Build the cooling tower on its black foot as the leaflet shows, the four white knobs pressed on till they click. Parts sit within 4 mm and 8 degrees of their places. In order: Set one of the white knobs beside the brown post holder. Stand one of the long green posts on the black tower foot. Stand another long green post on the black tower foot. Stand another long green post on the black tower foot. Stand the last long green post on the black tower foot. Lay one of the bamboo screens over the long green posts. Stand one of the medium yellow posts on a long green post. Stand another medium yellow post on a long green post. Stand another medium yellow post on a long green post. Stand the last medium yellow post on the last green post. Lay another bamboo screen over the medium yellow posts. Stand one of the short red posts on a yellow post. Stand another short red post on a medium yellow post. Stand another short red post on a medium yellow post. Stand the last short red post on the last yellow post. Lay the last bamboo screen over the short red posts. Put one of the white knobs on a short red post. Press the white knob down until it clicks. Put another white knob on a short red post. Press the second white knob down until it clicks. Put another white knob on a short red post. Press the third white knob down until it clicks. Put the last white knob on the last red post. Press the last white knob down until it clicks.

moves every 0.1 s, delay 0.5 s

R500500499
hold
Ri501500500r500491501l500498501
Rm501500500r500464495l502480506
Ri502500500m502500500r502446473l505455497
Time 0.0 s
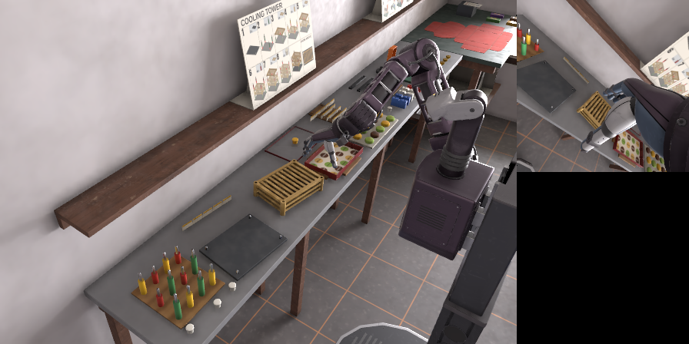C538 R545693515500600500420500560081t513490603i518589604m503590605r489590602l476588586e612628545

Rr502456456l506448473
Rl504466460
hold
Rl500500487
Rr500500498l501500498
R500500498499500500500r500500498l500500498
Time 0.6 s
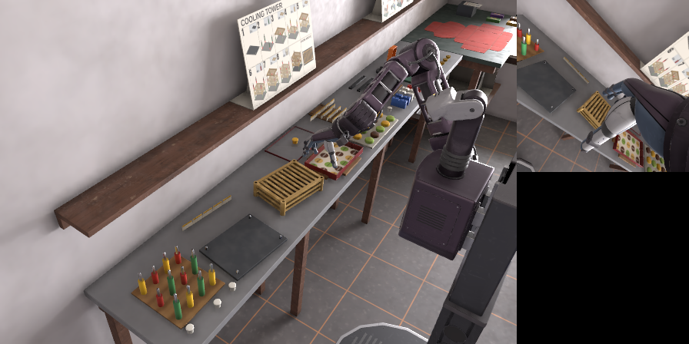C538 R546693515500600500420500560081t513490603i519589604m504590605r489554597l478567591e612628545

R501502495496502500500
R502505489489504499500r500500498e499503503
R503508481481507498500r500500498e499504506
R504509474473510497500e499507509
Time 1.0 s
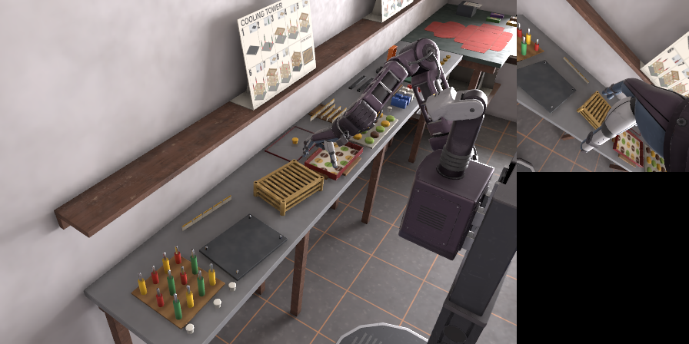C538 R546693515500600500420500560081t513489603i520589604m505590605r491533559l482532552e612628545

R505508466465515495500e499509512
R505504460457520493500e499512515
R503497455450525491500e499514517
R499487454444530488500e500516520
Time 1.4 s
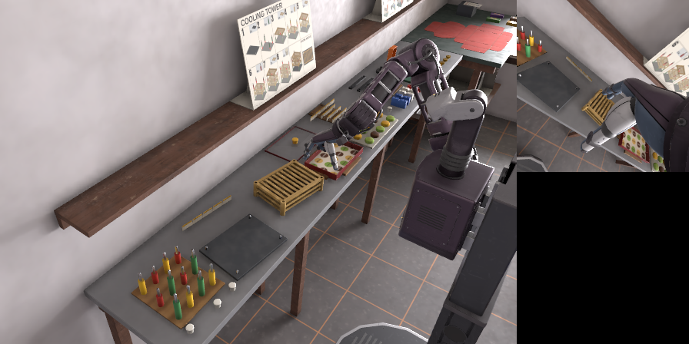C538 R546694512500600491422506563081t513489603i520589604m505590605r491533557l482533551e612628546

R494475456439536485500e500519521
R486464465434542480500e501521523
R477456478431546475500e501524524
R467452495428549470500e502526524
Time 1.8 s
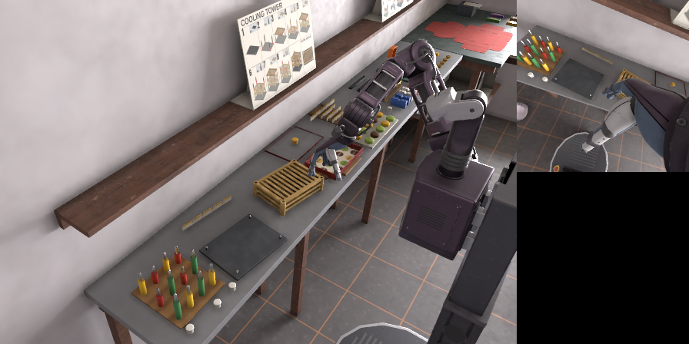C538 R548696498500584446438542566081t513489603i520589604m505590605r491533556l482533550e611631550

R460453515426551465500e503527523
R455462536425552462500
R455476554425552459500
R458494569426552457500
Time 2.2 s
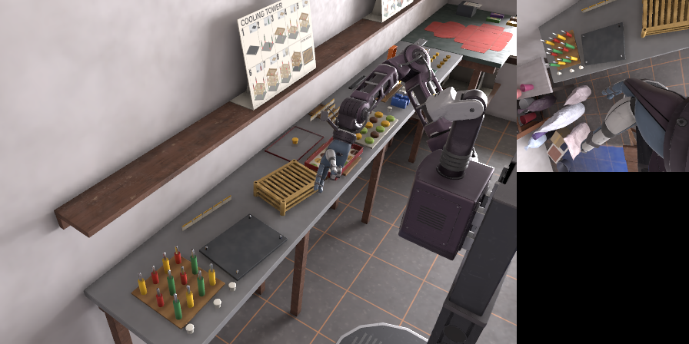C538 R545687483479533408472588538081t513489603i520589604m505590605r491533556l482533550e611638557

R466513577427551457500
R477531579430551457500e509528518
R490547575434550459500
R502558569438549459500
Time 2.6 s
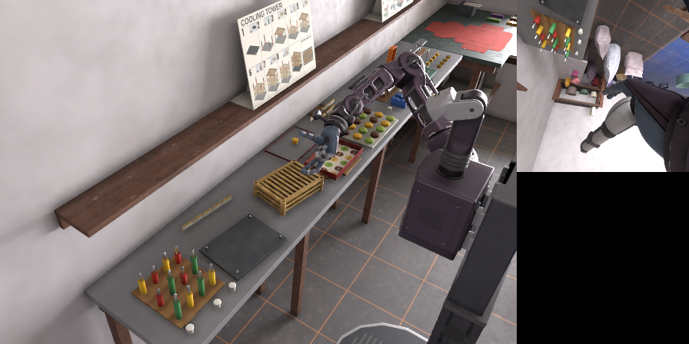C538 R530668487423476441511586450081t513489603i520589604m505590605r491533556l482533550e612647565

R514563557444546462500
R524563545449544463500
R531560533456540466500e510519509
R534553523463536469500e509518508
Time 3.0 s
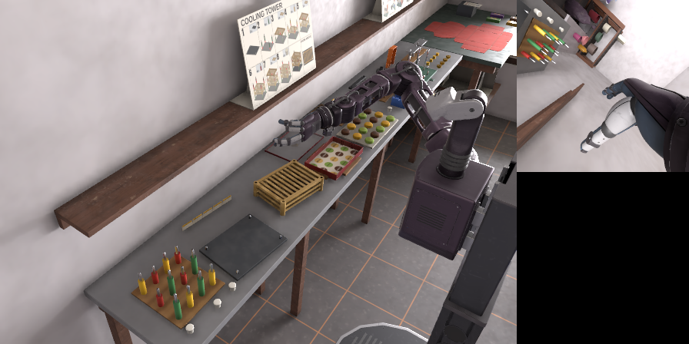C538 R515674522405519524475496403081t513489603i520589604m505590605r491533556l482533550e615657572

R534545514470531473500e509516507
R531534508477525477500e506511504
R526526503483520481500
R519517501488514486500
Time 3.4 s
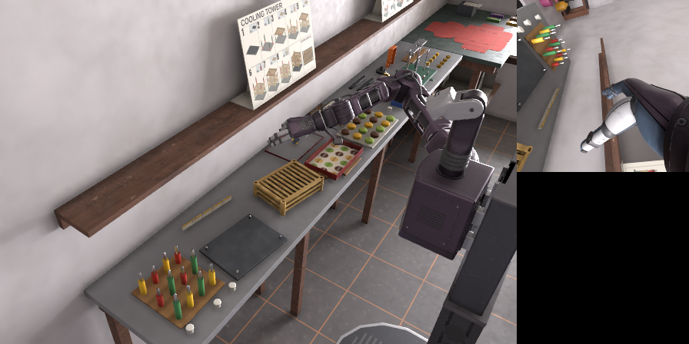C538 R522700543450580532418468453081t513489603i520589604m505590605r491533556l482533550e618666577

R511510500493508492500
R505504499497503496500
hold
hold
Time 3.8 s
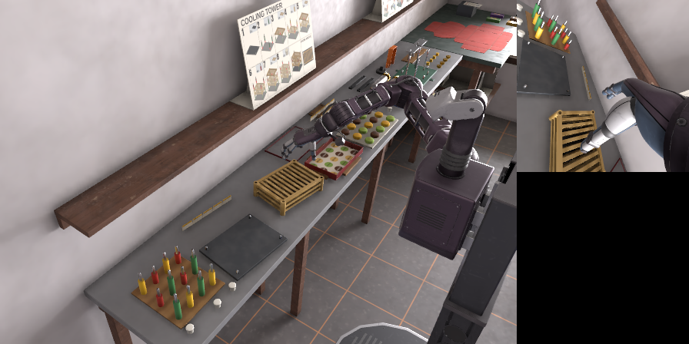C538 R536717548489599508401489498081t513489603i520589604m505590605r491533556l482533550e622672579

hold
hold
hold
R500498498
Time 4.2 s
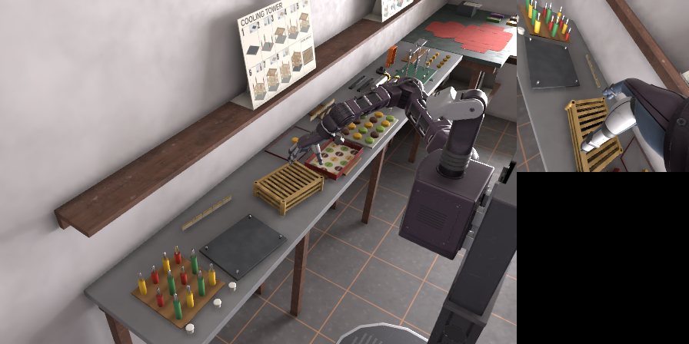C538 R540720548500600500400500508081t513489603i520589604m505590605r491533556l482533550e623673580

hold
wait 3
R499496498e500497500
R499488498e500490500
R500479498e501482500
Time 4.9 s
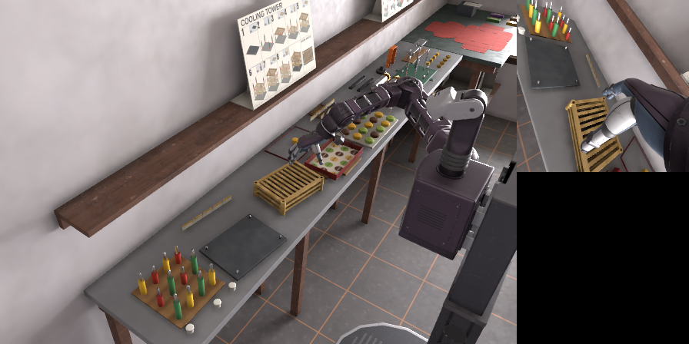C538 R540720548500600500400500508081t513489603i520589604m505590605r491533556l482533550e622673580

R500473499e501477500
R500473499e501476500
R500475499e501477500
R500479498e500479500
R500479498e501480501
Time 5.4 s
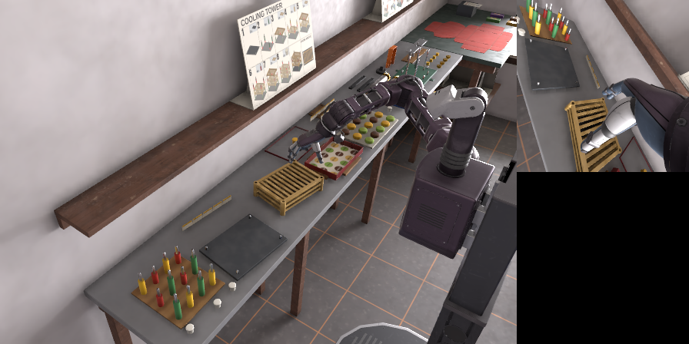C538 R540717548500600500400500508081t513489603i520589604m505590605r491533556l482533550e622672580

R500477498e501478501
R500476499e501477500
R500480499e501479500
R500484499e501482501
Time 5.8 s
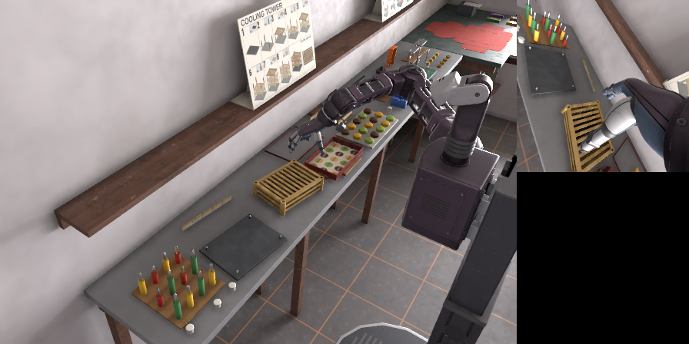C538 R540708548500600500400500508081t513489603i520589604m505590605r491533556l482533550e622663580

R500491498e500488501
hold
hold
hold
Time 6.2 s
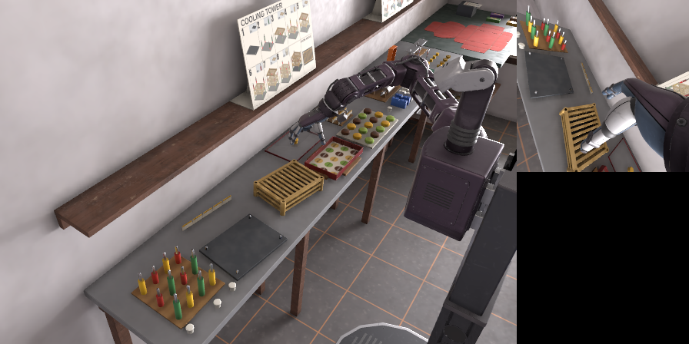C538 R540699548500600500400500508081t513489603i520589604m505590605r491533556l482533550e622655580

hold
hold
B501502503
B502507512
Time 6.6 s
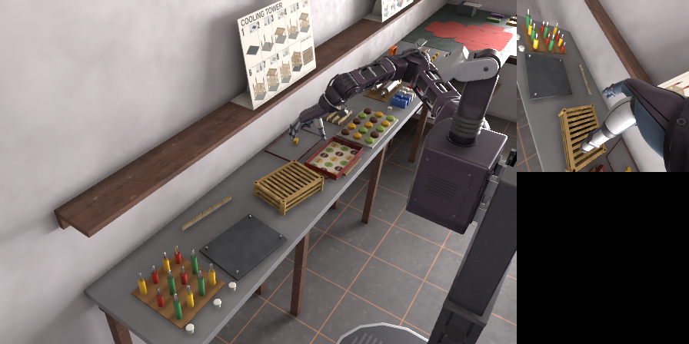C538 R540696548500600500400500508081t513489603i520589604m505590605r491533556l482533550e622650580

B504516527
B507525542
B509533556
B510539566
B511543572
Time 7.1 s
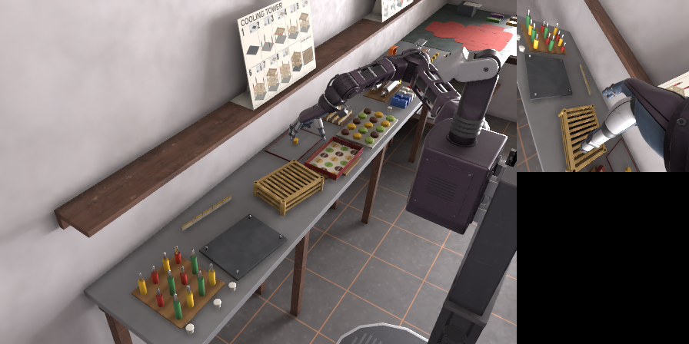C538 R540696547500600500400500508081t513489603i520589604m505590605r491533556l482533550e622650580

B511545576
R502499499 B511545576
B510542572
B510539565
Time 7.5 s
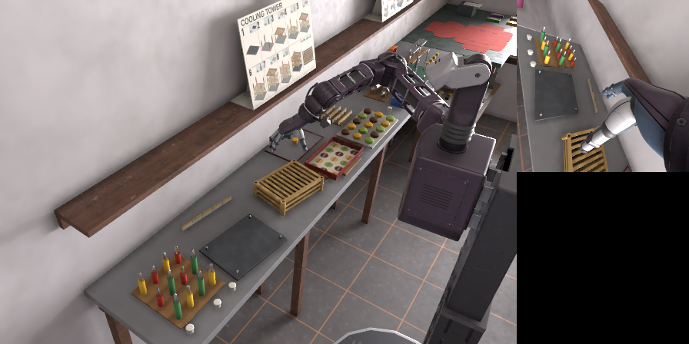C538 R524696532500600500400500497081t513489603i520589604m505590605r491533556l482533550e601650572

B508532554
B506524542
B504515527
B502506511
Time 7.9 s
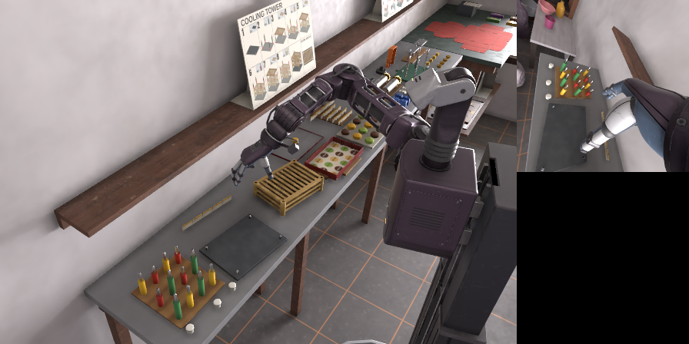C538 R497696495500600500403500476081t513489603i520589604m505590605r491533556l482533550e565650552

hold
hold
hold
hold
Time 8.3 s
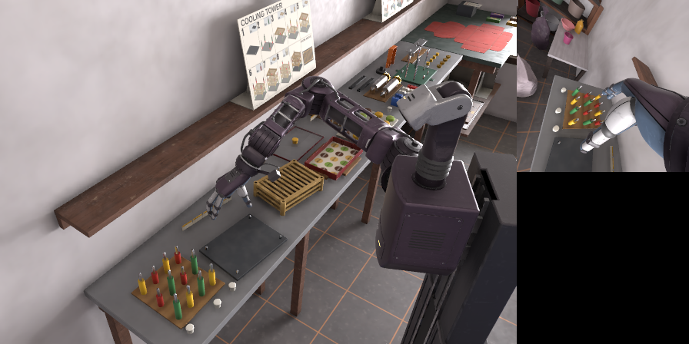C538 R482696461500600500409501460081t513489603i520589604m505590605r491533556l482533550e541650531

hold
R500486498t500511501i500485501m500488500
R500478499t500512501
R498495497t500513501i500487500m500488500
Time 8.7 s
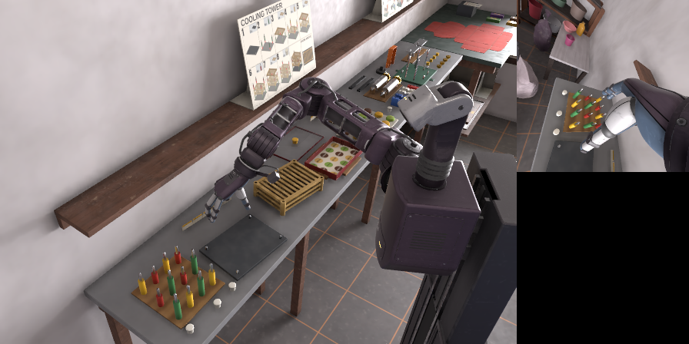C538 R482696461500600500409500459081t513489603i520589604m505590605r491533556l482533550e538650528

R497528494500501500500t500512500i500490500m500488500
R497552494500503500500t500512500i500488500m500488500
R498561497500506500500t500512500i500488500m500488500e491529497
R501563501500510500500t500502500i500500499m500499500
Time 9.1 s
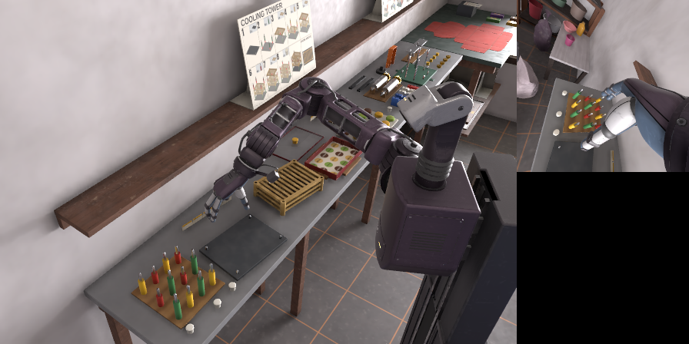C538 R482694460500600500409500459075t513495604i520581606m505584605r491533556l482533550e538649528

R503562503500514500500t500506499i500498499m500497499r500501499l501500499
R504561503500515500500t500503500i500498500m500495500
R503562503500514501500t500504500m500495500
R502561502501512501500t500500501i500500501m500499500e496539491
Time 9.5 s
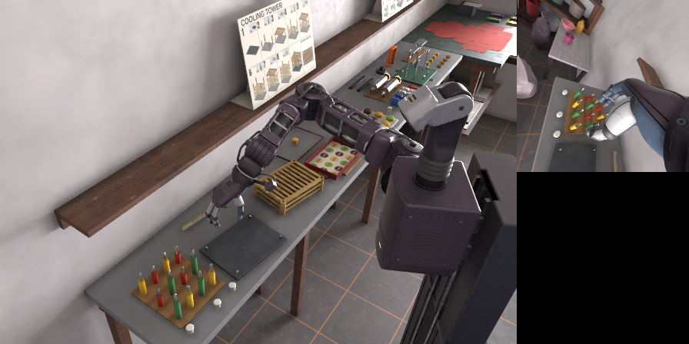C538 R480704459500600500408500461045t513510605i520566606m505569605r491533556l482533550e536653527

R502561501501511500500t500505500i500498500m500499500e496536489
R501554500500509500500t500500499i500499500l500500501
R500545499500506500500t500505499i500496500m500496500l500501500
R500532500500504501500t500499500i501500500m500499500l500500501
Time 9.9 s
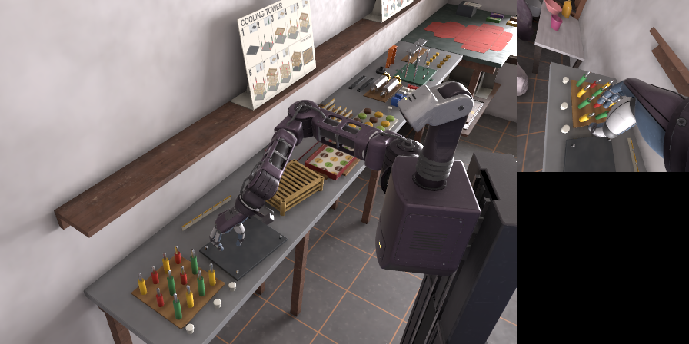C538 R481728460501600500403501477034t513516604i520562605m505563605r491534555l482533550e533666525

R501521499i500501500
R501512500t500499500
R501506499
R500502499
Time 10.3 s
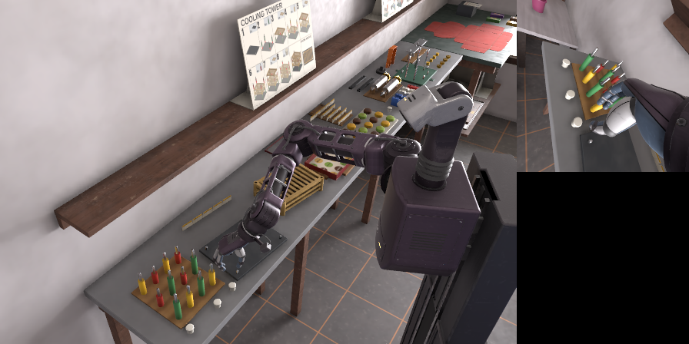C538 R481750461501600500400501491030t513518604i520560605m505562605r491534555l482533550e532680521

hold
hold
hold
R500510499
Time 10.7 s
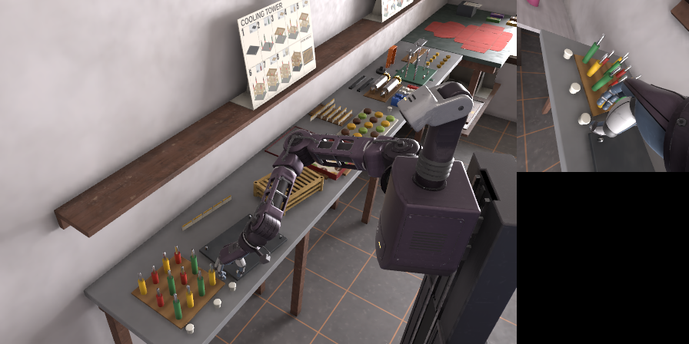C538 R481758461500600500400500493030t513518604i520561605m505561605r491534555l482533550e533687519

R499519498
R499525498e499512492
R499522499
R499520500
R501517499
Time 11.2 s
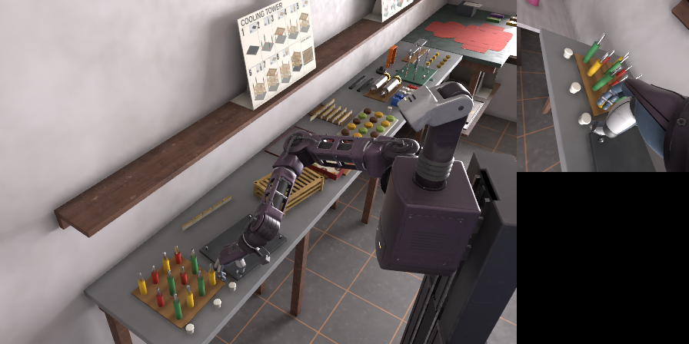C538 R481758461500600500400500493030t513518604i520561605m505561605r491534555l482533550e533688519

R501510499
R502506499
Rt500504501i500495500m500498502
hold
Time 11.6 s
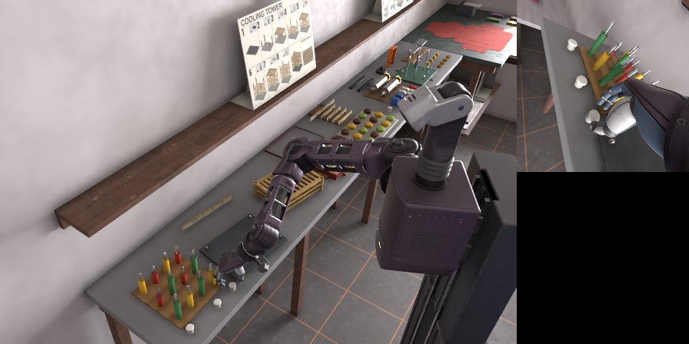C538 R481767461500600500400500493030t513518604i520561605m505561605r491534555l482533550e532692517

Rt500505500i500495500
Rt500506500i500494500m500498502
Rt500506500i500495500m501497502
Ri500494500
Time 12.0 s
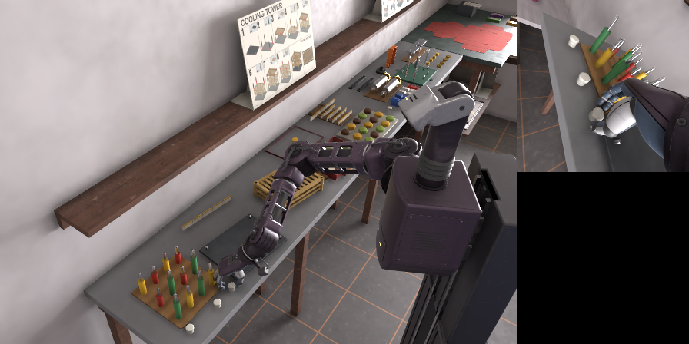C538 R480769461499600500400499493029t513518604i520561605m505559603r491534555l482533550e533694515

Rt500500499i500499500
Rt500500499m500496501
hold
Rm500496500
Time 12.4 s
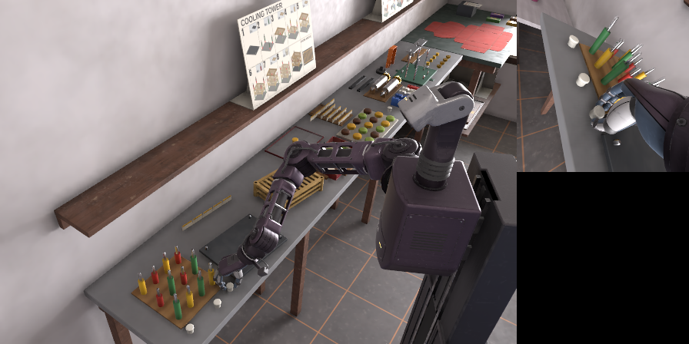C538 R480769461498600500400498493019t513524605i520554606m505558604r491534555l482533550e533694515

Rm500495500
Rm500495500
Rm500495500
Rm500495500
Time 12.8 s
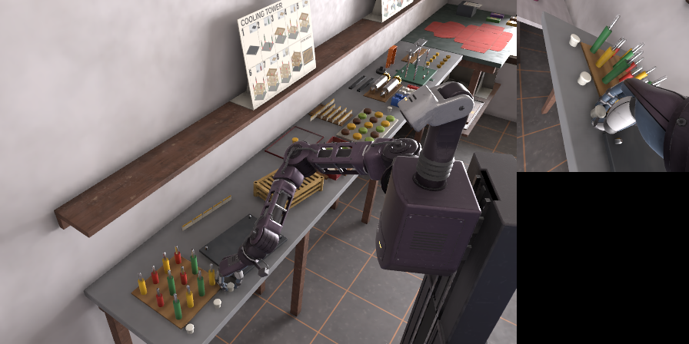C538 R481770461499600500400499493016t512525604i520553606m505554605r491534555l482533550e533694515

Rt500501500i500498500m500499500
Rt501507499i499495499m500498499l500500499
Rt501511497i499493498m499496498r500500497l500500498
Rt501512496i499492497m499495497l501500498
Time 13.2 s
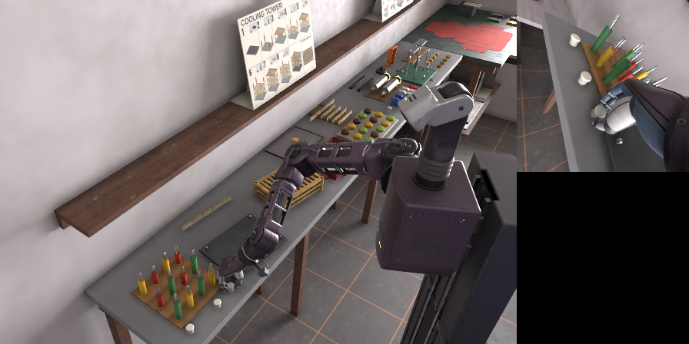C538 R481770461499600500400499493014t512525604i520553606m505549605r491534555l482533550e533694515

Rt501511497i499491497l501500498
Ri499492498m500498499r500500498l501501498
Rr500500498
Rr500500498l500500498
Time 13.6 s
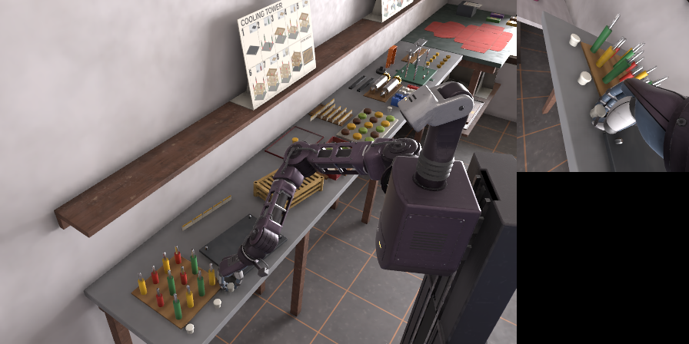C538 R480770461499600500400499493010t513526604i520552606m505546605r491534555l482533550e533694515

hold
Rt501507498i499493498r500500498l500500499
Rt500502500i500498500m500499500r500501500
Rt500499500i500501500m500501500r500500501l500500501
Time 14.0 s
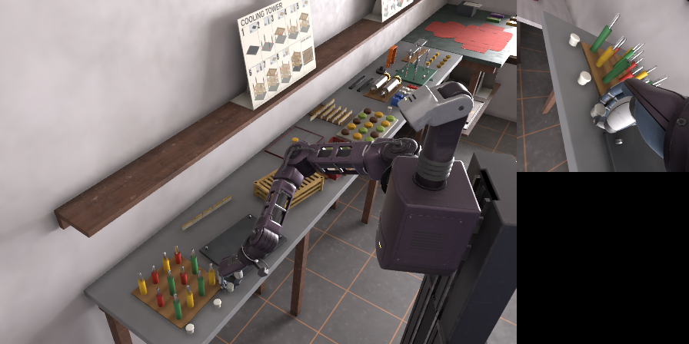C538 R480770461499600500400499493007t512529604i521552606m505544604r492534552l483533547e533694515

Rt500497500i500504500m500504500
Rt500496500i500506500m500506500
Rt501492500i500508500m500514501r500500502l500500501
Rt501491500i500508500m500511501r500500503l500500501
Rt501491500i499507500r500500503l500500501
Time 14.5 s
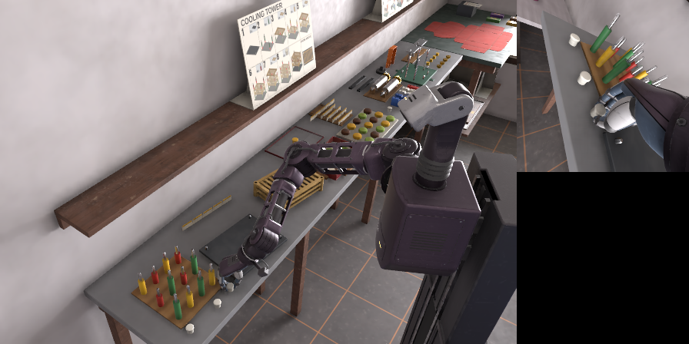C538 R480770461499600500400499493007t512528604i521552606m505544604r492534550l482533546e533694515

Rt501493500i499505500l500500501
Rm501505502r500500502l500500501
Rt500499500i500503500l501500502
R500501499t500507500i500499500m500501501
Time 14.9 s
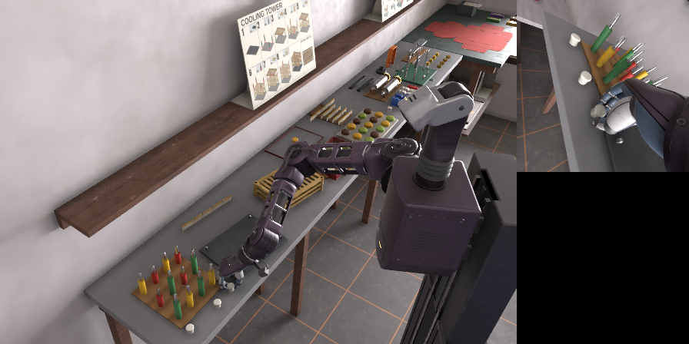C538 R481770461500600500400500493013t512526604i520554605m505548604r492534551l482533547e533694515

R500501497t500512499i500495500m500498500r500500498l501500499
Rt501515498i500493499m500497499
R500500498m500496499
R500492499t501508498i500495499m500496499r500500498l500500498
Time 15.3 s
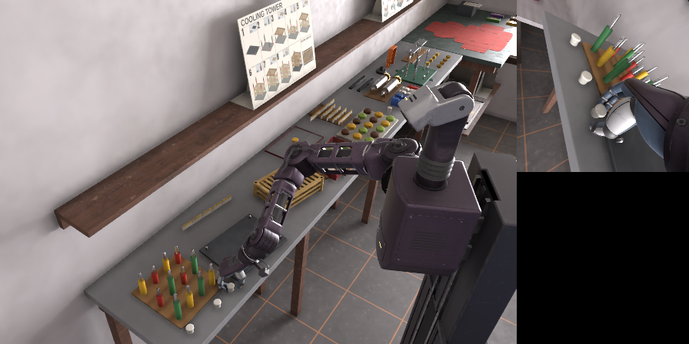C538 R481770461500600500400500493030t513516604i519561605m505555604r492534555l482533548e533694515

R499482497i500496500r500500498
R492472486500503500500t500501500i500498500m500499500r500500498l500500498
R485469474500505500500i500497500m500498500r500500498l500501498
R476475459500508500500t500502500r500500498e474492464
